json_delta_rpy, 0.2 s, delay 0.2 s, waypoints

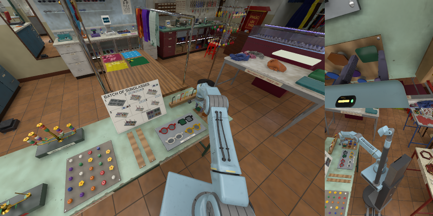R 754 81 28, 0 0 -100, 72 70 0, 51. Base. Head 15 46. Camera 18 205 713, 67 18 -72, 26 -97 0

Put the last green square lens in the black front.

{"arm": {"position": {"x": 0.0, "y": -0.1, "z": 0.6}, "rotation": {"roll": -0.1, "pitch": 0.4, "yaw": -0.4}, "grip": 0.55}, "base": {"forward": -0.1, "left": 0.0, "turn_left": 0.0}, "head": {"pan": -0.2, "tilt": 0.0}}
